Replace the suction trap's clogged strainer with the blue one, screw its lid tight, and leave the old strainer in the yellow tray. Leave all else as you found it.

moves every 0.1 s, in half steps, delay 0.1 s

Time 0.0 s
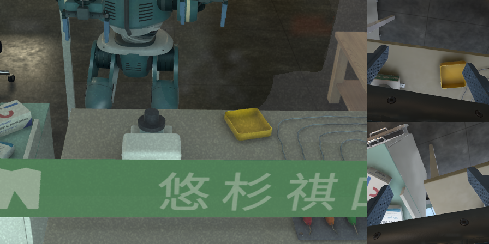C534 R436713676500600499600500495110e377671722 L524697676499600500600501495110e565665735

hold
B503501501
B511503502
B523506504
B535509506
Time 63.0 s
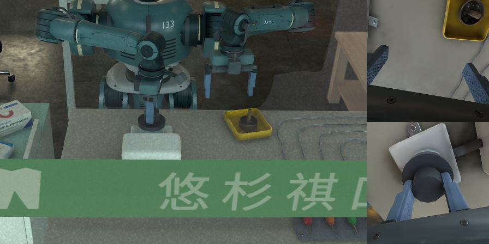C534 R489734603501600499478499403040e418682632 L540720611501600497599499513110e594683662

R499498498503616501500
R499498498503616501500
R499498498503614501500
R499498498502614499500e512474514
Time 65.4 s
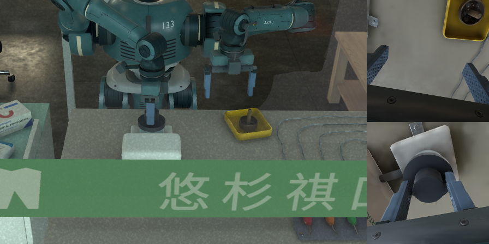C534 R488735603500600500504500600050e428663645 L540720611501600497599499513110e594683662

R500500500499444498500
R500500500499416498500
R500500500500396500500
R499500498500388500500e485522483
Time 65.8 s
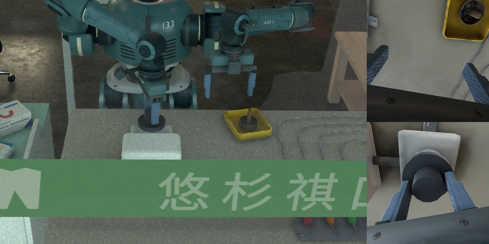C534 R489734603500600500458500591050e426665643 L540720611501600497599499513110e594683662

R498500501500386500500
R500500500499386498500
R500500500499386498500
R500500500500386500500
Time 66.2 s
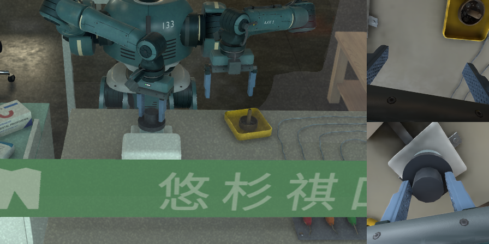C534 R489734603500600500402500518050e422672638 L540720611501600497599499513110e594683662

R500500500500386500500
R500500500499386498500
R499500498499386498500e492520488
R499500498500386500500
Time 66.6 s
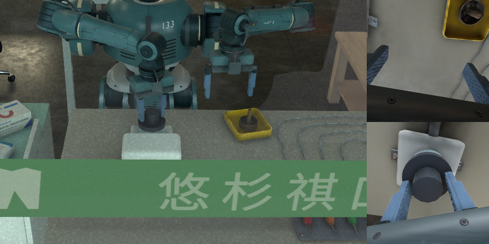C534 R489734603501600500415500447050e420677635 L540720611501600497599499513110e594683662

R500500500500386500500
R500502500499386498500
R500500500499386498500
R500500500500386500500e498516492
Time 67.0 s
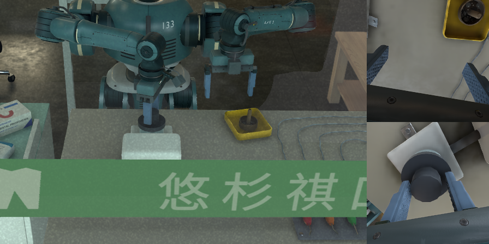C534 R489734603501600500483500401050e419681632 L540720611501600497599499513110e594683662

R500500500500386500500
R500500500500386500500
R498502501500386500500
R500500500500386500500
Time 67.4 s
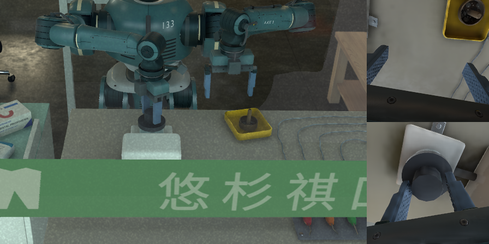C534 R489734603500600500562500422050e418686630 L540721611501600497599499513110e594683662

R500500500500386500500
R500500500500386500500
R500500500502388499500e501510497
R500500500502404499500
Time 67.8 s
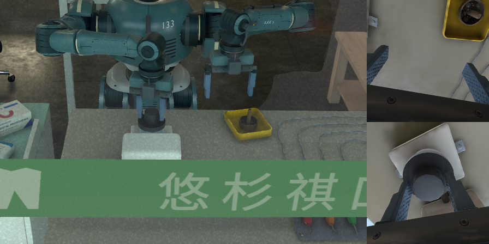C534 R489734603500600500600500494050e418690629 L540721611501600497599499513110e594683662

R500500500500426500460
R500500500500458500460
R500500500500486500460
R497500499500498500490
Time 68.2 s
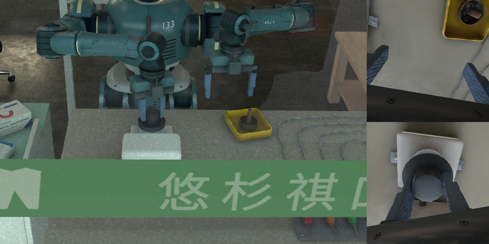C534 R489734603500600500592499539040e418692628 L540720611501600497599499513110e594683662

R497500499500500500490
R497500499500502500490
hold
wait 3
R497500499500526500500
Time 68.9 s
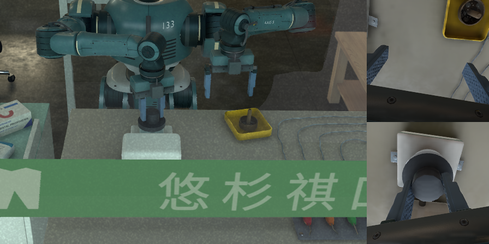C534 R489734603500600500592500539040e418692628 L540721611501600497599499513110e594683662

R497500499500554500500
R497500499500570500500
R497500499501578502500
R497500499501582502500
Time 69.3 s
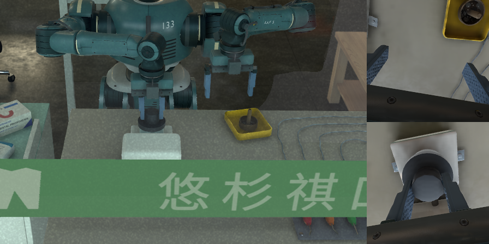C534 R489734603501600500600499495040e418690629 L540720611501600497599499513110e594683662

R497500499501584502500
R497500499501582502500e501482506
R497500499501582502500
R497500499501582502500
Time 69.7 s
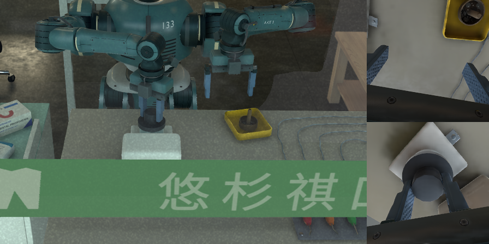C534 R489734603501600500584499446040e418688630 L540720611501600497599499513110e594683662

R497500499501582502500
R499500498501582502500
R499500498501582502500
R499500498501582502500
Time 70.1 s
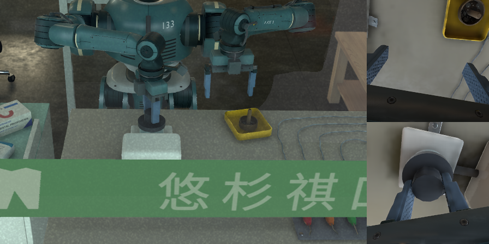C534 R489734603501600499539499408040e418686631 L540720611501600497599499513110e594683662

R499500498503582501500e506480508
R499500498503582501500
R499500498503582501500
R499500498503582501500
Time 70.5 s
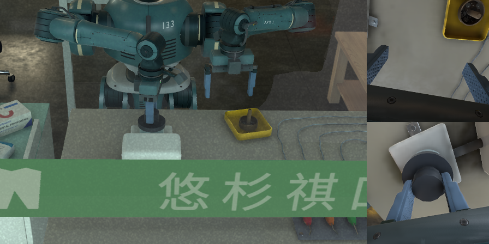C534 R489735603501600499473499404040e418681633 L540720611501600497599499513110e594683662

R499500498503582501500
R501498497503582501500
R501498497503580501500
R501498497504582500500e510480511
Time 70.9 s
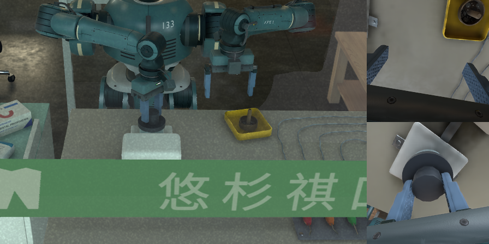C534 R489735603500600499429499430040e419679634 L540720611501600497599499513110e594683662

R498498496504582500500
R498498496504582498500
R500500500500478500500
hold
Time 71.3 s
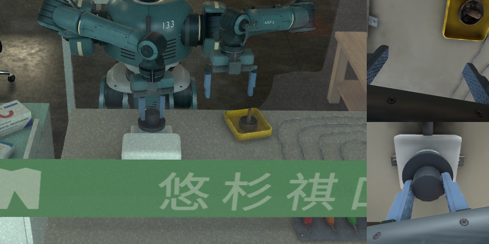C534 R489735603500600499408499461040e420676635 L540720611501600497599499513110e594683662

hold
hold
hold
R500500500500510500500
R500500500500520500500
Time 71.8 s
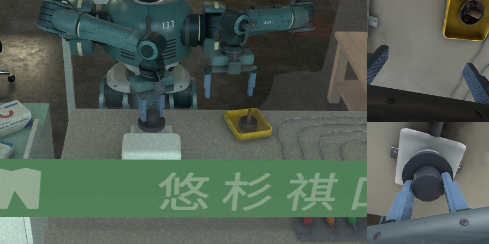C534 R489735603500600499413499451040e420676635 L540720611501600497599499513110e594683662

R500500500500522500500
R500500500500520500500
R500500500500516500500
R500500500500514500500
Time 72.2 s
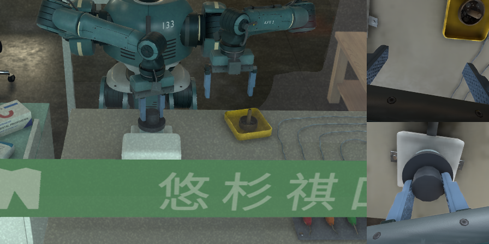C534 R489735603500600499407499463040e420676635 L540720611501600497599499513110e594683662

R500500500500512500500
hold
R500500500500506500500
R500500500500506500500
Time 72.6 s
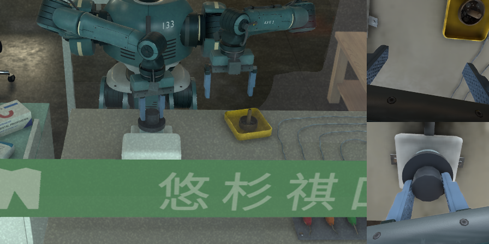C534 R489735603500600499405499469040e420675636 L540721611501600497599499513110e594683662

R500500500500506500500
R500500500500506500500
R500500500500506500500
R500500500500506500500
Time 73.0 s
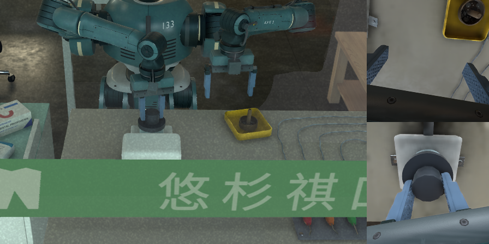C534 R489735603500600499404499472040e420675636 L540720611501600497599499513110e594683662

R500500500500506500500
R500500500500506500500
R500500500500506500500
R500500500500508500500
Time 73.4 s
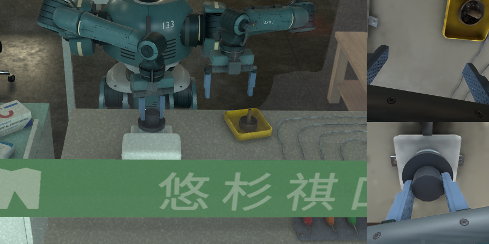C534 R489735603500600499403499474040e420675636 L540720611501600497599499513110e594683662

R500500500500510500500
R500500500500514500500
R500500500500500500500
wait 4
R500500500500504500500
R500500500500508500500
hold
hold
R500500500500508500516
hold
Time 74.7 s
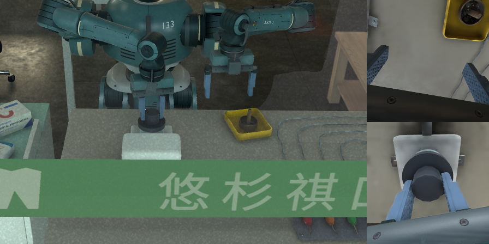C534 R489735603500600499403499475040e420675636 L540721611501600497599499513110e594683662

hold
hold
R500498500
R500488500502500499500
